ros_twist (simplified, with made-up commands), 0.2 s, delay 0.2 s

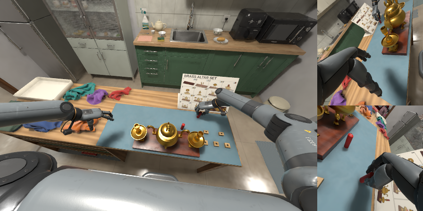R 607 -263 76, 0 0 -100, 24 97 0, 14, tips 17 29 123, 25 59 125, 6 61 124, -13 42 57. L 377 372 214, 1 0 -100, -70 72 0, 96, tips 16 13 122, 29 -106 123, 6 -106 125, -13 -40 66. Base. Camera 124 9 772, 60 7 -80, 11 -99 0

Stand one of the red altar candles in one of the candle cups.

right_twist: {linear: {x: -0.004, y: 0.000, z: 0.022}, angular: {x: 0.00, y: 0.00, z: 0.00}}
right_gripper: {position: 0.000}
right_thumb: {thumb_x: 0.000, thumb_y: 0.000, thumb_z: 0.000}
right_index: {index_x: 0.000, index_y: 0.000, index_z: 0.000}
right_middle: {middle_x: 0.000, middle_y: 0.000, middle_z: 0.000}
right_ring: {ring_x: 0.000, ring_y: 0.000, ring_z: 0.000}
left_twist: {linear: {x: 0.000, y: 0.000, z: 0.000}, angular: {x: 0.00, y: 0.00, z: 0.00}}
left_gripper: {position: 0.096}
left_thumb: {thumb_x: 0.000, thumb_y: 0.000, thumb_z: 0.000}
left_index: {index_x: 0.000, index_y: 0.000, index_z: 0.000}
left_middle: {middle_x: 0.000, middle_y: 0.000, middle_z: 0.000}
left_ring: {ring_x: 0.000, ring_y: 0.000, ring_z: 0.000}
cmd_vel: {linear: {x: 0.000, y: 0.000}, angular: {z: 0.00}}
